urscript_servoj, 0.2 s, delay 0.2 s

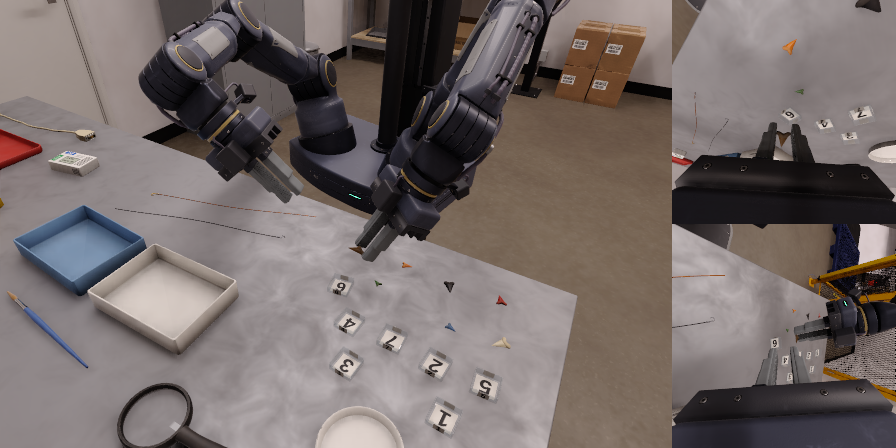R joints -23 65 23 38 6 86 12, 509 190 148, -36 59 -72, -30 66 69, 17. L joints 30 10 9 106 11 44 -59, 460 311 73, 38 -33 -86, 50 86 -12, 20. Torso joints 422. Camera 872 603 501, -60 -52 -61, -67 75 2
servoj([-0.4033, 1.1367, 0.4061, 0.6590, 0.1111, 1.5074, 0.2014]) # right
rq_move(215) # right
servoj([0.5192, 0.1671, 0.1627, 1.8573, 0.1843, 0.7645, -1.0364]) # left
rq_move(209) # left
set_torso([0.422])

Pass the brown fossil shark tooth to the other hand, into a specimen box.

servoj([-0.3858, 1.2765, 0.4787, 0.5696, 0.1732, 1.5103, 0.0731]) # right
servoj([0.5747, 0.1903, 0.2366, 1.8472, 0.3141, 0.8083, -1.3949]) # left
rq_move(217) # left
